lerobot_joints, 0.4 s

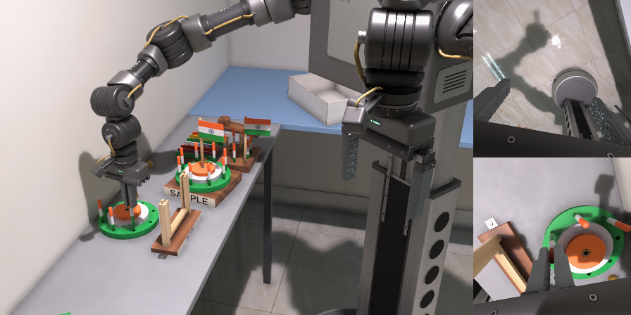R joints 64 37 -86 63 -70 -13 85, 560 -369 110, 0 0 -100, 47 -88 0, 7. L joints -41 137 44 104 -74 31 141, 495 394 506, 0 0 -100, 0 -100 0, 110. Torso joints 890. Base. Camera 1019 827 908, -49 -73 -47, -83 56 -2
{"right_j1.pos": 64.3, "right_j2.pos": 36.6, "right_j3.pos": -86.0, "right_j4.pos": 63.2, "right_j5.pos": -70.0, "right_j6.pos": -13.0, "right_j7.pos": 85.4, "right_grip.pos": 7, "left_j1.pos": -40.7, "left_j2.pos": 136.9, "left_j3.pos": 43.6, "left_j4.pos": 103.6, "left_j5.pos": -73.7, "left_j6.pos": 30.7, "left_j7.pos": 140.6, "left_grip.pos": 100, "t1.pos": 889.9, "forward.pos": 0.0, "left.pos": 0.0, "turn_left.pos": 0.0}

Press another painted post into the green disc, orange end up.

{"right_j1.pos": 63.5, "right_j2.pos": 35.9, "right_j3.pos": -86.3, "right_j4.pos": 61.3, "right_j5.pos": -68.7, "right_j6.pos": -12.7, "right_j7.pos": 84.1, "right_grip.pos": 0, "left_j1.pos": -40.7, "left_j2.pos": 136.9, "left_j3.pos": 43.6, "left_j4.pos": 103.7, "left_j5.pos": -73.7, "left_j6.pos": 30.7, "left_j7.pos": 140.7, "left_grip.pos": 100, "t1.pos": 889.9, "forward.pos": 0.2, "left.pos": 0.0, "turn_left.pos": 0.0}
